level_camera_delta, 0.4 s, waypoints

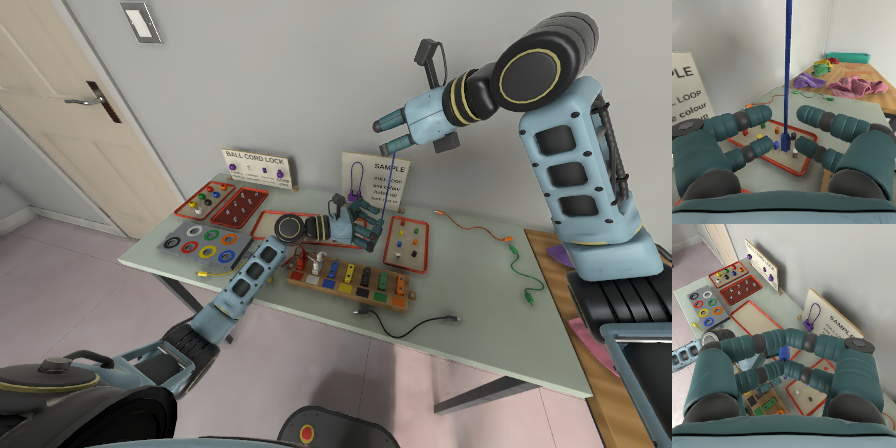R 93 181 402, -48 61 63, 80 0 60, 0, tips 19 -3 109, 19 6 111, -19 5 110, -19 -6 110. L 114 381 385, 98 4 17, 17 0 -99, 21, tips 19 18 109, 19 -18 109, -19 -19 109, -19 19 109. Base. Camera 514, 0 71 70, 100 0 0

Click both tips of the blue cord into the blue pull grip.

R500500500500500499500t500514487i500480478m500481479r500520479 L515490502500500500499i500500500m500500500r500500500 B500501500
